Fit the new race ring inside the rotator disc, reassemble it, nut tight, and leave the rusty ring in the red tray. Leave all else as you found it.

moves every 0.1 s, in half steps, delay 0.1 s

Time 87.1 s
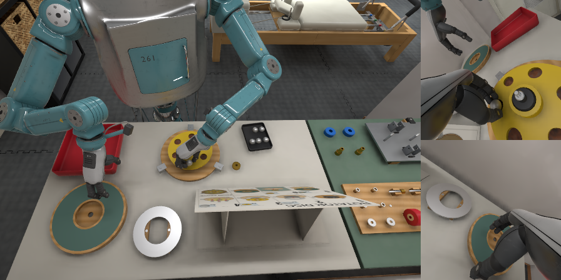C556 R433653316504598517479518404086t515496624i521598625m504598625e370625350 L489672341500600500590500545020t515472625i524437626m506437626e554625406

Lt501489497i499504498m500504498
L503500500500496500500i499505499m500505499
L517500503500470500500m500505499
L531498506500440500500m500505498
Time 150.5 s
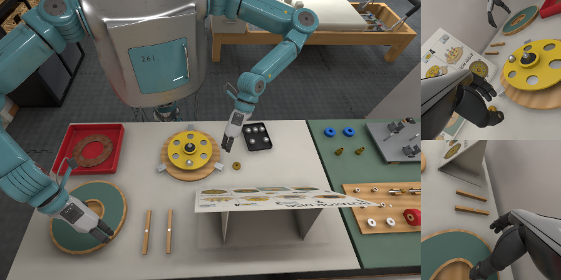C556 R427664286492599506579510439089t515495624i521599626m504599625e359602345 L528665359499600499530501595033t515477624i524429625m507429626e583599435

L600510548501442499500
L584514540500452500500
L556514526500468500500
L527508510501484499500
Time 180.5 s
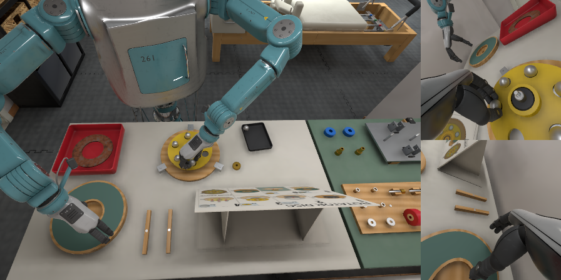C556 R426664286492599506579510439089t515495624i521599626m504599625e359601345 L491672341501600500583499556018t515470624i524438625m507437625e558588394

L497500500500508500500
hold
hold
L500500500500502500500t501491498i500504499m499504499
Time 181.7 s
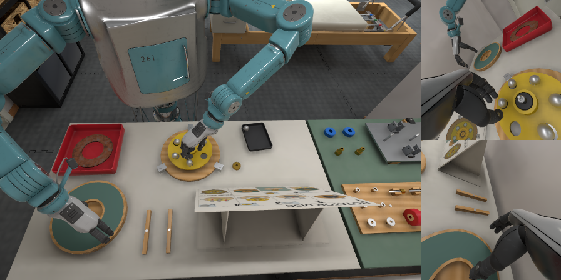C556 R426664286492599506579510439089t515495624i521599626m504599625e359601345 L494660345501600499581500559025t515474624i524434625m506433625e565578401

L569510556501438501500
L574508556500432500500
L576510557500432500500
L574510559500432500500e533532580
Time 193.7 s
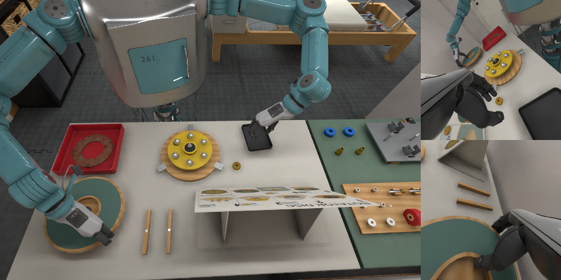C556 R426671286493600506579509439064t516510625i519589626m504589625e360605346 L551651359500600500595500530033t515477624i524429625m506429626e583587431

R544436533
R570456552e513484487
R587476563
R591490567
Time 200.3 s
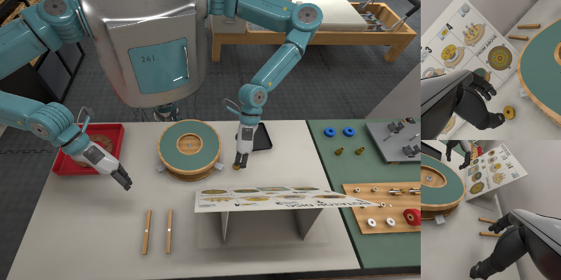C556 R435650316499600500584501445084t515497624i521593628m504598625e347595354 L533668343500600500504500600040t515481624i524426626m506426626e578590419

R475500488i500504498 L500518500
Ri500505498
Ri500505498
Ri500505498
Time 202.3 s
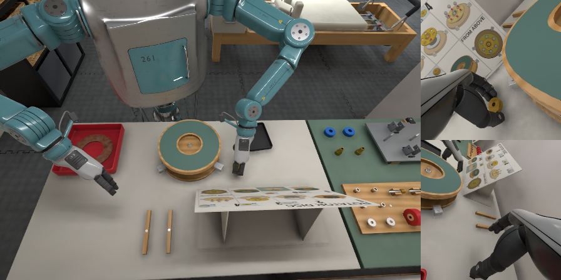C556 R428650313500600500584500446084t515497624i521593628m504598625e343593358 L534683343500600500503500600035t515479625i524429626m506429626e576599417

Ri501504498 Lt501487496i499505498m500505497
Ri501505498 Lt501486496i499507498
Ri500505498 L500488500
Ri500505498 L500466500t500489497m500506498
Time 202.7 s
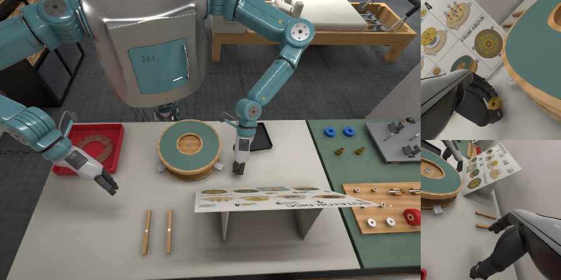C556 R428650313500600500584500446084t515497624i521593628m504598625e343593358 L534683343500600500503500600025t516473624i524433625m506433625e576599417

Ri500504498 L501440499
Ri500504498 L500418500e511444506
Ri500504498 L493410501500498500500
R500500500i500504498 L482410504501492501500
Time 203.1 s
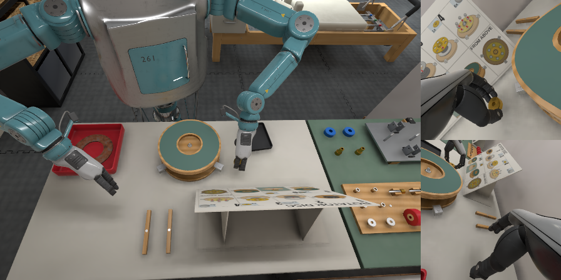C556 R428650313500600500584500446084t515497624i521593628m504598625e343593358 L534672343500600500503500600024t515472624i524433625m506433625e578592418

Ri500504498 L460430511501478501500
Ri500504498 L433458518500464500500
Ri500504498 L414482523500454500500e460506433
Ri500505498 L406494525500450500500
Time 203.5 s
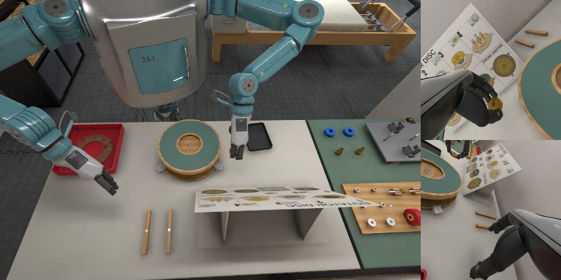C556 R428650313500600500584500446084t515497624i521593628m504598625e343594358 L526657346500600500489500599024t515472624i524433625m506433625e577587416

Ri501505498 L406500525500450500500
Ri501505498 L406500525501450501500
Ri501504498 L408500526503450500500
Ri500504498 L408500526501450499500e393532425
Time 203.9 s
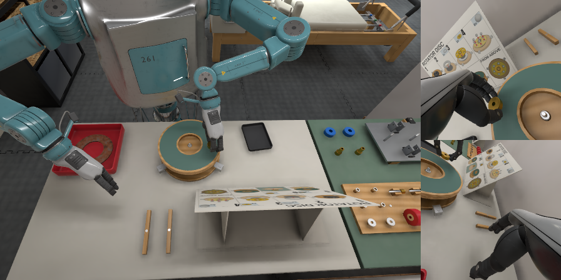C556 R428650313500600500584500446084t515497624i521593628m504598625e343594357 L509657350500600500459500591024t515472624i524433625m506433625e563591398

Ri500504498 L421508525500458500500e403532444
Ri500504498 L443522516500470500500e428532467
Ri500504498 L470528510500484500500
Ri500504498 L490516504500494500500
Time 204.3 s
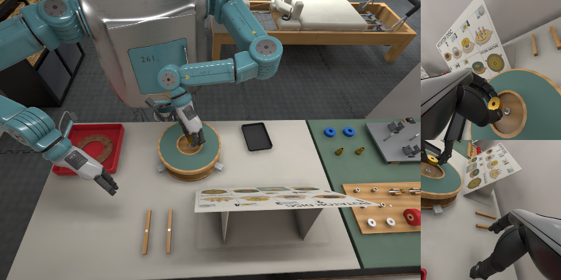C556 R428650313500600500584500446084t515497624i521593628m504598625e343594357 L490658356500600500430500572024t515472624i524433625m506433625e544598387

Ri500504498 L499504501
Ri500505498
Ri500505498
Ri500505498
Ri500504498 L501506499
Ri501504498 L501512501
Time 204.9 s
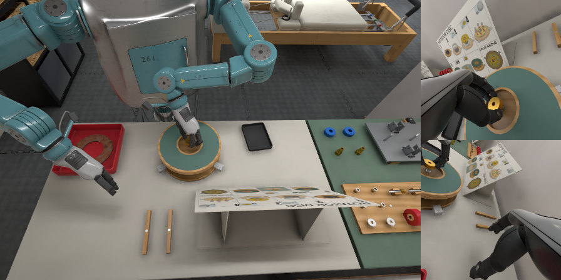C556 R428650313500600500584500446084t515497624i521593628m504598625e343593358 L489660356500600500429500570024t515472624i524433625m506433625e541600386

Ri501504498 L501512501
Ri501504498 L500510500
Ri500504498 L501510499
Ri500504498 L500510500
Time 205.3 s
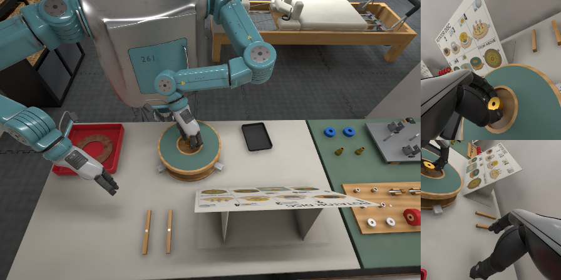C556 R428650313500600500584500446084t515497624i521593628m504598625e343593358 L489663356500600500428500570024t515472624i524433625m506433625e541602386

Ri500504498 L500506500
Ri500504498
Ri500505498
Ri500505498
Ri500505498
Ri500504498 L499500501501508501500
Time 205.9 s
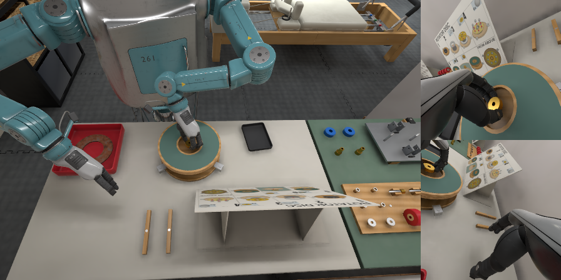C556 R428650313500600500584500446084t515497624i521593628m504598625e343593358 L489664356500600500429500570024t515472624i524433625m506433625e541602386

Ri500504498 L499500501500522500500
Ri500504498 L500500500500550500500
Ri501504498 L500500500500588500500e561456525
Ri501504498 L499500501500612500500
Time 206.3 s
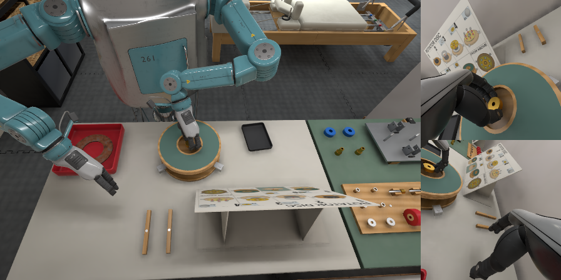C556 R428650313500600500584500446084t515497624i521593628m504598625e343593358 L489664356500600500442500581024t515472624i524433625m506433625e545600388

Ri500504498 L499500501500620500500e579440546
Ri500504498 L499500501501620501500
Ri500505498 L499500501501622501500e549430539
Ri500505498 L499500501500610503500
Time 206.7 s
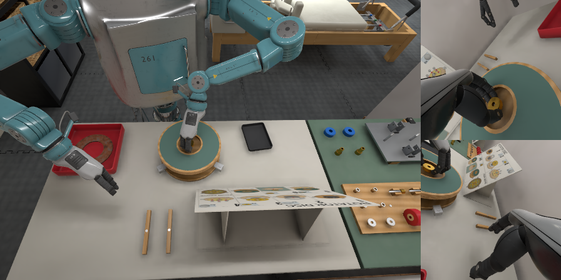C556 R428650313500600500584500446084t515497624i521593628m504598625e343593358 L489664356501600501531499595024t515473624i524433625m506433624e560588396

Ri500505498 L497500503500592503500e482410493
Ri500504498 L496500504500578503500
Ri501504498 L496500501500566503500
Ri501504498 L496498499499548501500e410420465
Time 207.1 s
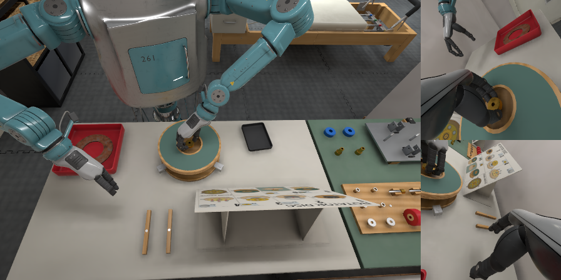C556 R428650313500600500584500446084t515497624i521593628m504598625e343593358 L490664356500600500582500557024t514473624i524434625m506433624e558570396

Ri500504498 L496498501500532500500e446468480
Ri500504498 L499500504503524500500e485496493
Ri500504498 L499500504503522500500
Ri500504498 L499500504501522499500
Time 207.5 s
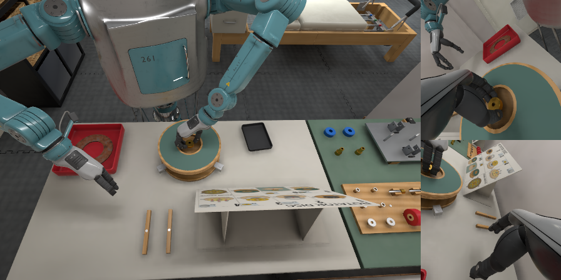C556 R428650313500600500584500446084t515497624i521593628m504598625e343593358 L490664356500600500593500537024t515473624i524434625m506433625e546560391

Ri500505498 L497500503500522500500e490506493
Ri500505498 L497500503500522500500
Ri500505498 L497500503501520501500
Ri501504498 L497500503500520500500e499508496
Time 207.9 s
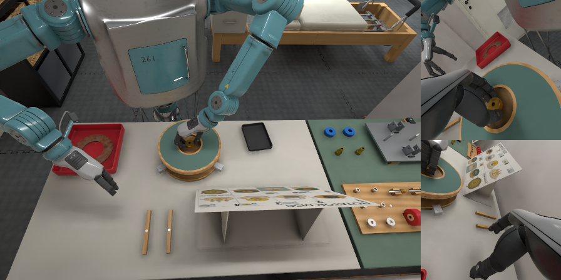C556 R428650313500600500584500446084t515497624i521593628m504598625e343594358 L490664356500600500598500522024t515473624i524434625m506433625e544560390

Ri501504498 L497502503500522500500
Ri501504498 L497500503500526500500e501514496
Ri500504498 L497500503501558501500e500534489
Ri500504498e500502500 L497500503501588501500t502489498i499506499m500505499e499562482
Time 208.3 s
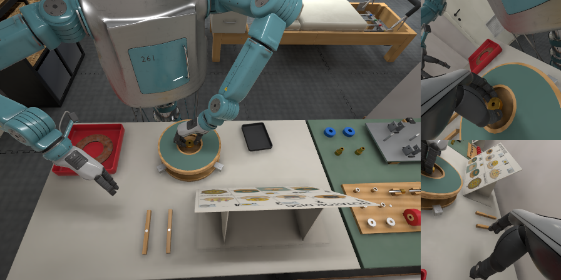C556 R428651313500600500584500446084t515497624i521593628m504598625e343593358 L490664356500600500600500503024t514473624i524434625m506433625e544562389

Ri500504498 L500502503500572500500
Ri500504498 Le499526493
Ri500504498
Ri500505498 L499502501500500500500
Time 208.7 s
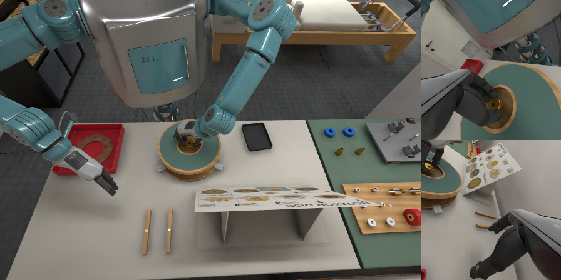C556 R428651313500600500584500446084t515497624i521593628m504598625e343594358 L489664356500600500593500464024t515473624i523434625m506433625e543570387

Ri500505498
Ri500505498
Ri500504498 L500500503503500506500t501494499i500503499m500503499
Ri500504498 L501498501505496517500t500499500i500501500m500501500e535540510
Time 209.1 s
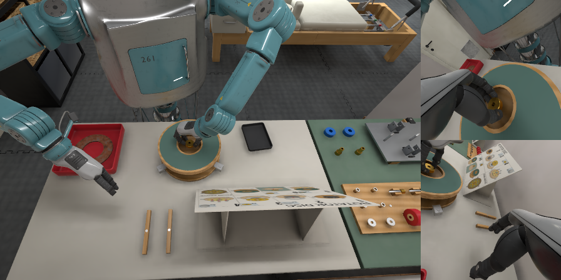C556 R428650313500600500584500446084t515497624i521593628m504598625e343594358 L489664356500600500593500464024t515473624i523434625m506433625e543571387

Ri501504498 L503494500510484527500t500501500i500499500m500499500
Ri501504498 L506492500508464531500t500501500i500498500m500498500
Ri501504498 L503494500505448526500t501501500i500497500m500498500
Ri500504498 L493496501503442514500t501502500i500497500m500497500
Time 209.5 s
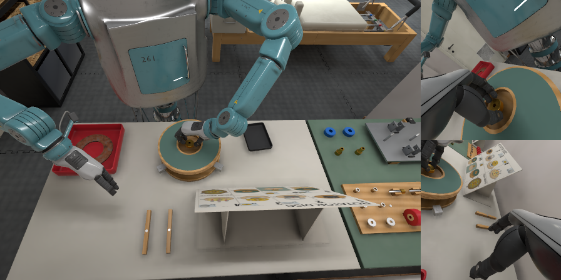C556 R428650313500600500584500446084t515497624i521593628m504598625e343594358 L490663356482598504596519481028t514475624i524433625m505432625e553578391

Ri500504498 L482498496500452506500t501508500i500492500m500492500
Ri500505498 L473498484499474501500t501514499i500487500m501487500
Ri500505498 L469498480t501518499i500484500m501485500
Ri500505498 L468500478t500514499
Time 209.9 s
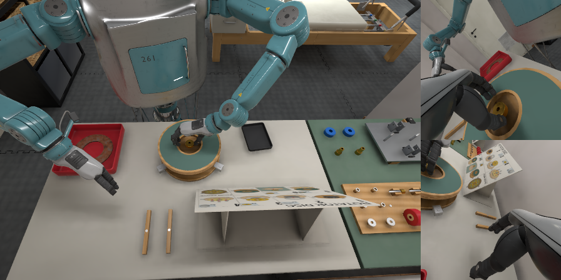C556 R428650313500600500584500446084t515497624i521593628m504598625e343594358 L487662355477597499597523507046t516486625i524425625m506424625e559578396

Ri500504498 L469500486500500500500t499508499
Ri500504498 L470498495
Ri500504498 L472498503t500498500
Ri500504498 L470498510t501494500
